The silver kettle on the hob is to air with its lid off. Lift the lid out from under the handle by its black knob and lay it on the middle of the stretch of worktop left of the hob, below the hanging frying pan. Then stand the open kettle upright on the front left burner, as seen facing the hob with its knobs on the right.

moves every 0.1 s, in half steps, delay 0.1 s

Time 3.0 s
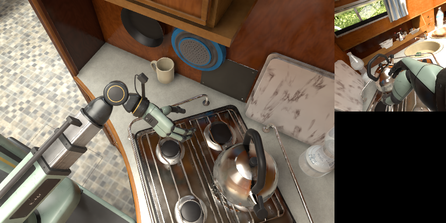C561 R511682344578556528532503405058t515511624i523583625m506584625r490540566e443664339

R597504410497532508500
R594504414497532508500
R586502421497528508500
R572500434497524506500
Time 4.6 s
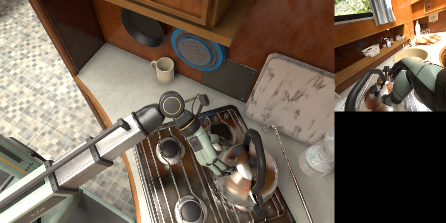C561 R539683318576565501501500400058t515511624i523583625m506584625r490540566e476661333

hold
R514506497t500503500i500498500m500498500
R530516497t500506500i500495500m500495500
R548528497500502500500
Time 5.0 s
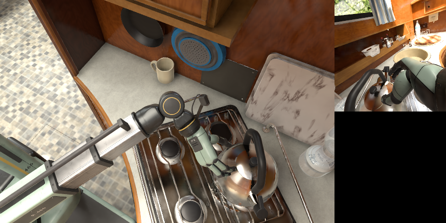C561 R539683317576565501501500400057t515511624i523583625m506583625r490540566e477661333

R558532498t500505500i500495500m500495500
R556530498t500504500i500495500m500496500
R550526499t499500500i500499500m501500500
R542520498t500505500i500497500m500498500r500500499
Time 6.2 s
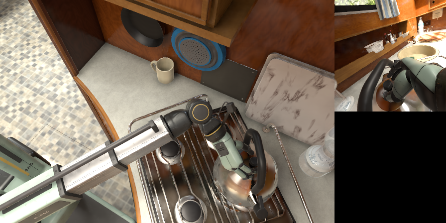C561 R558693317576565500500500400040t515519624i523574625m506575625r490540566e495669334

hold
Rt500505500i500495500m500496500
Rt500504500i500495500m500496500
Rt500504500i500495500m500496500
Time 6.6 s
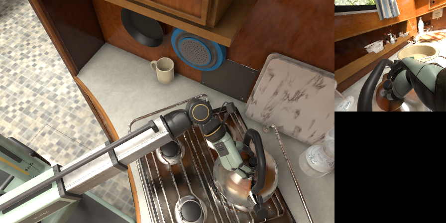C561 R558693317576565500500500400030t515524624i523568625m506570625r490540566e495669334

Rt500504500i500495500m500496500
Rt500502500i500495500m500496500
Rt500499500i500500499m500496501
R502500498m500496501
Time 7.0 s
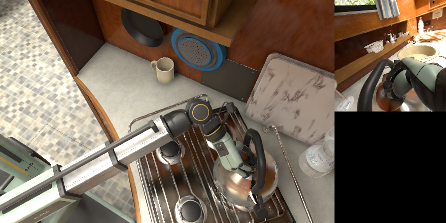C561 R558693317576565500500500400024t515526625i524564626m506565625r490540566e495669334

Ri500501500m500495500
Rt500504499i500499500m500498499
Rt501510498i499496499m500497498r500500498
Rr500500497
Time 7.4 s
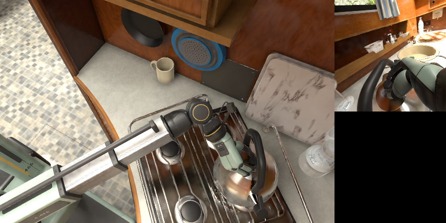C561 R558694317576565500500500400023t515526624i524565626m506562626r490540566e495669334

Rt501510498i499495499m500496498
Rt501511498i499494499m500495498r500500497
Rt501511497r500500497
hold
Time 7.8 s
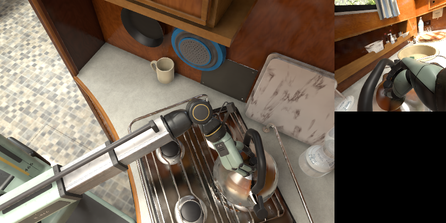C561 R558694318576565500500500400021t515528624i523564625m506562625r490540562e495669334

Rm500495498r500501497
Rt500511497
hold
R500494496r500501497
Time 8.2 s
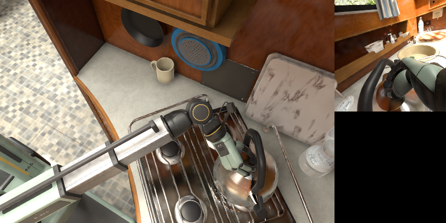C561 R558694317576565500500500400021t515528624i523564626m506562625r490541559e495669334

R500492498
R500490498
R500490498t501513497i500493498m500494498r500501499
R500490496t501511497i500494498m500495498
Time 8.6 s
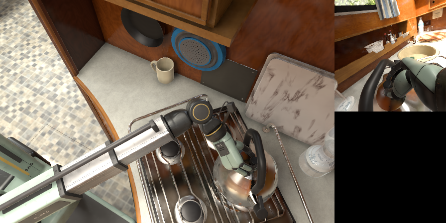C561 R558693318576565500500500400020t514528624i523564626m506562625r490542556e495668334

R498488496
R488482497
R476478498
R454476499
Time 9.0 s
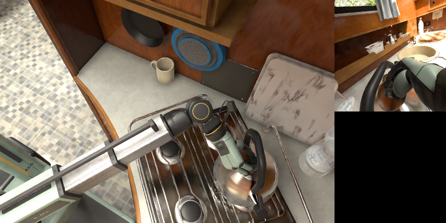C561 R558691317576565500500500400020t514528624i524564625m506561625r490543556e494667334

R436478499
R421478498
R419478498
R431480497t503511497
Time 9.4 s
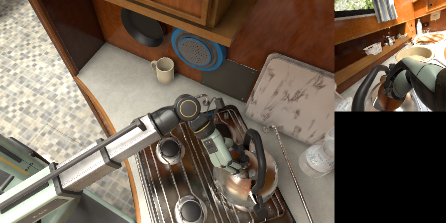C561 R546687317576564500500500400020t514528624i524564625m506561625r490543556e481663333

R445486498
R468490497
hold
hold
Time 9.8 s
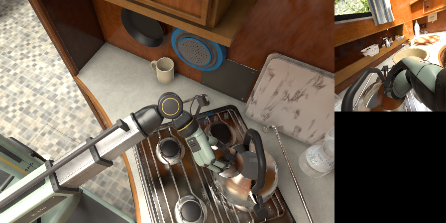C561 R537685317576564500500500400020t515529624i524564625m506561625r490543556e475662333

hold
R489502511500494500500
R475504527500488500500
R453506551500480500500
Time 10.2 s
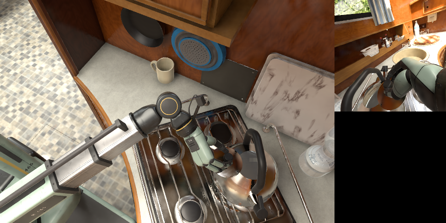C561 R536685319576565502502500400020t515529624i524564625m506561625r490543556e472662334

R439508569500474500500
R426510582500468500500
R419512591500464500500
R417514595502462500500t503512497i498492498
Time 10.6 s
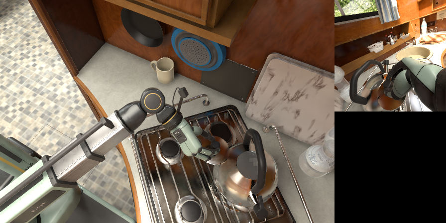C561 R525687332575565513518499402020t515529624i524564625m506561625r490543556e458665338

R415514595502462500500t503514496i498491497m500495498
R417514595502462500500t503516496m500494498
R415512597500462500500
R417514597500462500500
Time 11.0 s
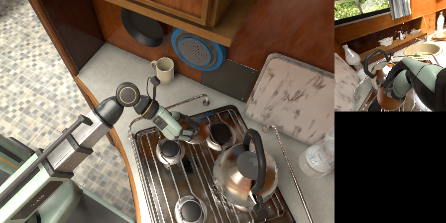C561 R512689347571564528537500407019t515529624i524564625m506561625r490543556e445667342

R417514597500462500500
R417514595502462502500
R417512597502460502500
R417512597502460502500
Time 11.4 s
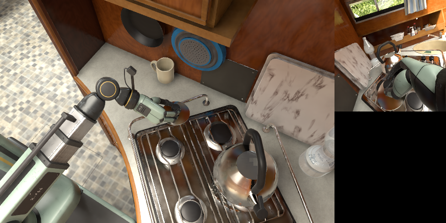C561 R494692368562564545559500419019t515529624i524564625m506561625r490543556e428670348

R419514597500460500500
R419516597500460500500
R421520597500460500500
R425532592502458502500
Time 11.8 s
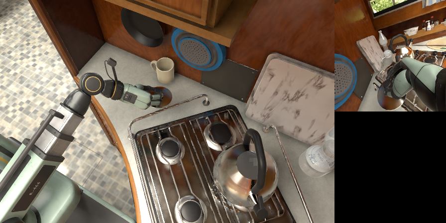C561 R481695384551564557575499433019t515529624i524564625m506561625r490543556e420672351

R431550588502458502500
R441572576502466502500
R452590565500476500500
R469608549
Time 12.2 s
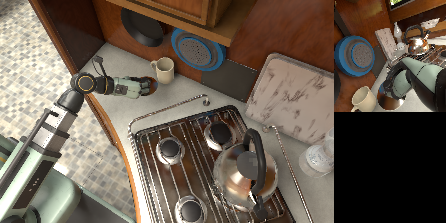C561 R467705402535564568589500454019t515529624i524564625m506561625r490543556e411682357

R481618534
R492612519
R499598508
R502572502
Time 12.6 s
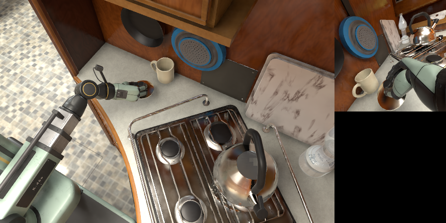C561 R463725408533564569590499457019t515529624i524564625m506561625r490543556e410698360

R502552500
R502536498500500502500
R502526498t501511497i499493498m500498499
R502516498
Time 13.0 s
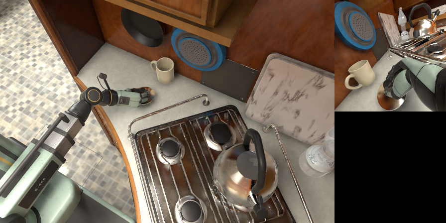C561 R464735409533564569591500458019t515529624i524564625m506561625r490543556e410704361

hold
hold
R500498496
hold
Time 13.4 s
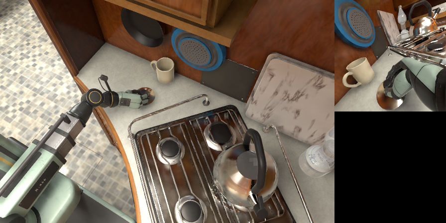C561 R464736409532564569591500458020t515529624i524565625m507562625r490543556e410705361

Rt501508498i499494499
Rt500503500i500498500m500499500
Rt500499500i500500499m500501500
Ri500501500
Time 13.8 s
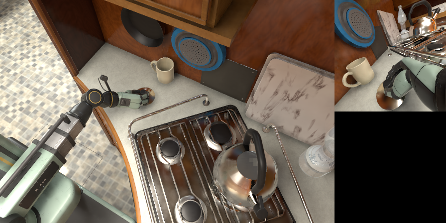C561 R464736409532564569591500457020t516528624i525565626m507562625r490543556e410705360

Rt500499500m500501500
Ri500501500m500501500
Rt500497500i500503500m500503500
Rt500494500i499507500m500510500r500499503
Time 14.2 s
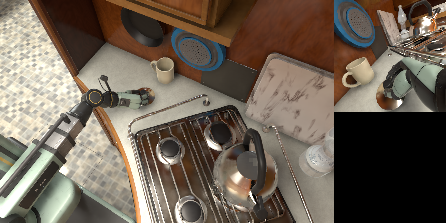C561 R464737409532564569591500457024t516527625i525567625m506564626r490543556e410705360

Ri499506500m500511499r500499505
Ri499502500r500499505
Rt499499500m500501500r500499506
Rr500499505
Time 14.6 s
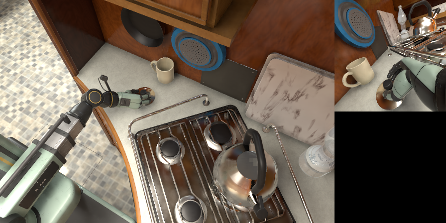C561 R464737409532564569591500457038t516521624i524573625m507575625r490542561e410705361

R500494498t500498500i500502500m500500501r500499504
R500480496t500495500i500505500m500504500
R499460492t500492500i500509500m500508500
R499440486t500490500i500510500m500510500
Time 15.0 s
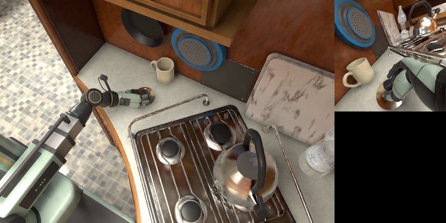C561 R463736409533564569590500457041t515519624i524575625m507575626r490541565e410705361

R500424482498498498500m500507500
R505408473493498495500
R512394465487498491500
R518384456483498488500
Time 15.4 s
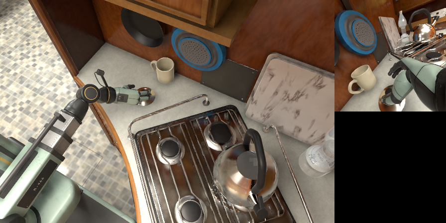C561 R463724406533565568591499458060t515510625i524584625m507584625r490540566e410695358

R523382451480498486500
R533386444480498486500
R546392437478496486500
R561406429478496486500
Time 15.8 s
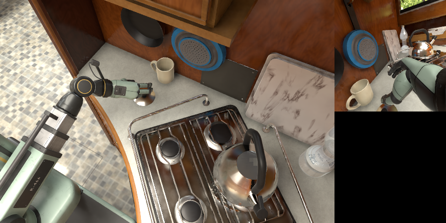C561 R467704398537570561591487460060t515510625i524584625m507584625r490540566e411680354

R573418424480498486500
R582430421482498486500
R588440419483498488500
R592450418483498488500
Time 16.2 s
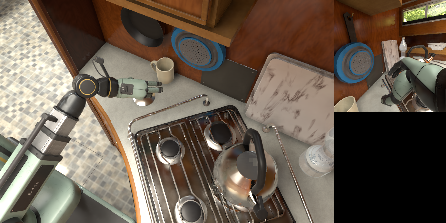C561 R479689386541574553590475465060t515510625i524584625m507584625r490540566e419668346

R594456418483498488500
R596458418483498488500
R596460418482498486500
R598460418482500486500
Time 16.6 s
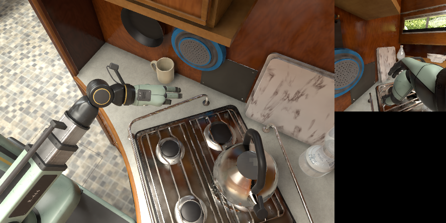C561 R496681371545577546589466470060t515510625i524584625m507584625r490540566e432663337

R596462418482500486500
R598464418483498488500
R596466416483498488500
R598470414483498488500
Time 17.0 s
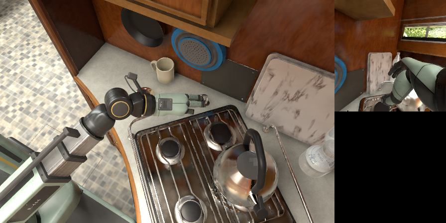C561 R515674355551578537586455476060t515510625i524584625m507584625r490540566e449658325

R596474412481498488500
R596478412481498488500
R595482410480498486500
R595486410482500486500
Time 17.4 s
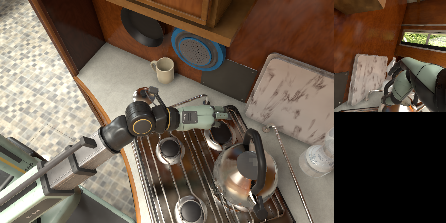C561 R533669340556578529583447484060t515510625i524584625m507584625r490540566e463656315

R593492408482500486500
R588494413483498488500
R578498422485498489500
R562500437489498491500
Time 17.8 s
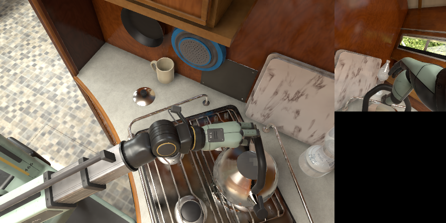C561 R547668327561576522579440490060t515510625i524584625m507584625r490540566e473656307

R543500453491500495500
R523498471496500496500
R511498485
hold
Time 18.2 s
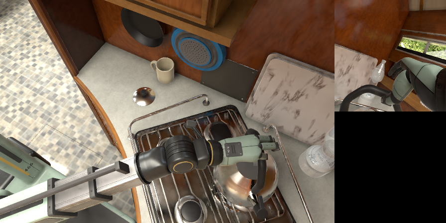C561 R557668317564575518577436494060t515510625i524584625m507584625r490540566e481657300

hold
hold
Rt505502500i500503500
Rt530518499i501516498m500510501r500499507
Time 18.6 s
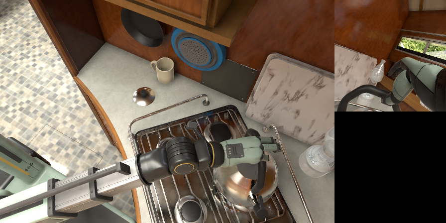C561 R557668317564575518576436494060t515510625i524585625m507584625r490540566e481657300

Rt551542486i502540488m499534499r499508534
Rt548563468i502548477m498553488r495549553
Rt518570456i501535478m498552478r493593530
Rt489556461i501519484m499533479r494593495
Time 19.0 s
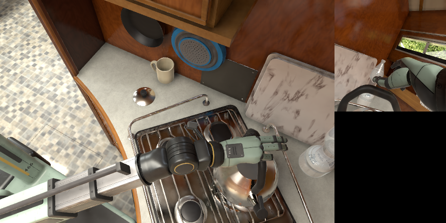C561 R557668317564575518576436494055t573561604i526630610m505630620r487567616e481657300

Rt486529479i501509491r497556477
Rt493509493i500502498m500503496r500516487
Rt500499501i499484511m500491507r500500499
Rt502497503i497459515m500466516r502480512
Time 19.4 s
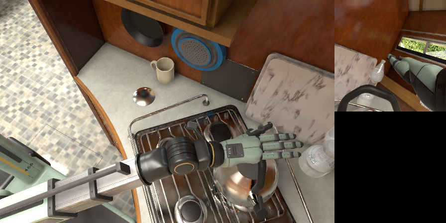C561 R557668317564575518576436494030t562601574i526641599m505651604r483642600e481657300

Rt503495504i497449506m500447510r503456513
Ri498459495m500451500r503446504
Ri499481494m500471494r502459493
Ri500493496
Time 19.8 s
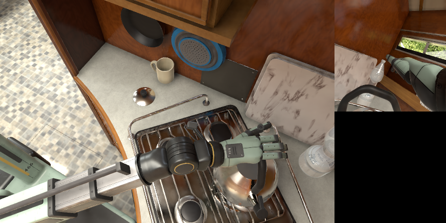C561 R557668317564575518576436494000t564597578i523588609m505598617r486598613e481657300

Rt500499501i500497498m500494497
hold
R502506500
R508522503
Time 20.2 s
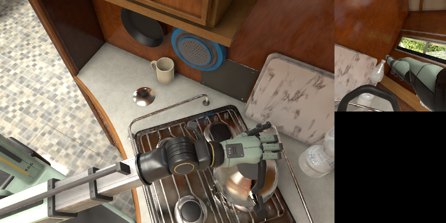C561 R557668317564575518576436494000t564596580i523580605m505585612r487579606e481657300

R515542507
R519560510
R519566510
R515560509
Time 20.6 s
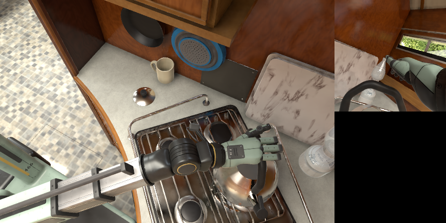C561 R559675319564575518576436494000t564595580i523580605m505585611r487579606e483663301

R509548505
R502538504
R498534504
R496532502
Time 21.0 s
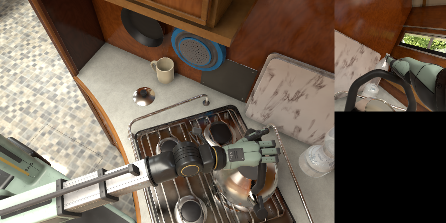C561 R561685320564575518576436494000t564595580i523580605m505585611r487579606e484672303

R496524502
R496514500
hold
hold
